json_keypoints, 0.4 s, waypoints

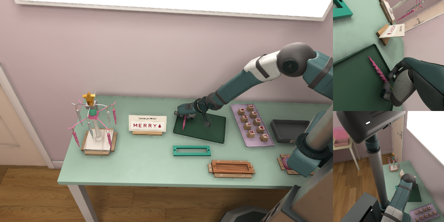R 33 665 8, 32 18 -93, -49 87 0, 5, tips 18 32 106, 18 62 108, 7 43 70. Base. Camera -655 247 872, 55 42 -72, 66 -75 6
{"arm": {"points": [-6.3, 642.8, 118.9, 38.7, 653.7, 7.5, 26.4, 675.8, 7.6], "thumb": [17.6, 32.1, 105.8], "index": [17.8, 61.8, 108.0], "middle": [6.7, 43.1, 70.4]}, "base": [0.0, 0.0, 0.000]}

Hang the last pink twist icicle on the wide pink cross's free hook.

{"arm": {"points": [-6.4, 641.6, 115.7, 38.8, 652.3, 4.3, 26.3, 674.8, 4.4], "thumb": [17.6, 31.9, 106.8], "index": [17.4, 62.0, 107.9], "middle": [5.7, 43.1, 73.8]}}
